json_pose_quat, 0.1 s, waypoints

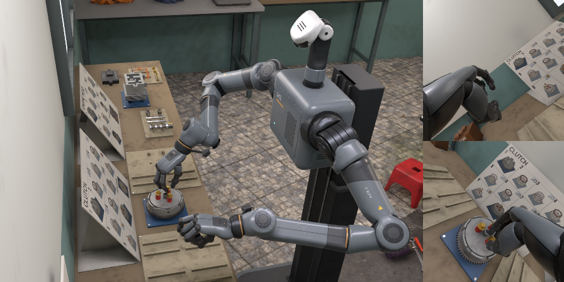R 511 -62 95, 4 2 -100, 95 31 4, 14, tips 17 32 123, 25 61 124, 6 63 125, -14 43 57. L 528 306 198, 64 -12 -75, -74 14 -66, 13, tips 17 -26 108, 26 -67 110, 6 -44 75, -13 -40 67. Base. Camera 731 1221 1154, -23 -80 -55, -97 25 4
{"right": {"position": [0.511, -0.062, 0.095], "rotation": [0.009, 0.587, 0.809, 0.020], "gripper": 0.014, "thumb": [0.017, 0.032, 0.123], "index": [0.025, 0.061, 0.124], "middle": [0.006, 0.063, 0.125], "ring": [-0.014, 0.043, 0.057]}, "left": {"position": [0.528, 0.306, 0.198], "rotation": [0.223, -0.598, 0.721, -0.271], "gripper": 0.013, "thumb": [0.017, -0.026, 0.108], "index": [0.026, -0.067, 0.110], "middle": [0.006, -0.044, 0.075], "ring": [-0.013, -0.040, 0.067]}, "base": [0.000, 0.000, 0.000]}

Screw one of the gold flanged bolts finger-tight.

{"right": {"position": [0.511, -0.064, 0.095], "rotation": [0.005, 0.479, 0.877, 0.025], "gripper": 0.020, "thumb": [0.017, 0.030, 0.123], "index": [0.026, 0.065, 0.124], "middle": [0.006, 0.066, 0.124], "ring": [-0.014, 0.042, 0.061]}, "left": {"position": [0.528, 0.307, 0.198], "rotation": [0.219, -0.597, 0.723, -0.269], "index": [0.026, -0.067, 0.109], "ring": [-0.013, -0.040, 0.066]}}
